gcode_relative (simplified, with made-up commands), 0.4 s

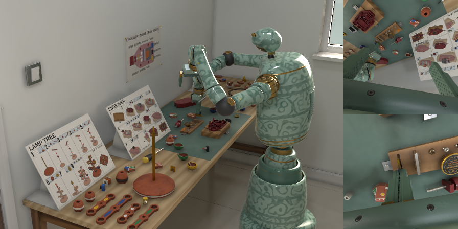R 517 -55 72, 0 1 -100, 14 99 1, 0. L 456 319 375, 24 -43 -87, 87 49 -1, 110. Base. Camera -139 2398 1079, 30 -88 -38, -95 -32 1

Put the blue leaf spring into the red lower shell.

T1 G91 G1 X-45.9 Y32.5 Z47.0 A-0.2 B-0.1 C0.0 S0.0
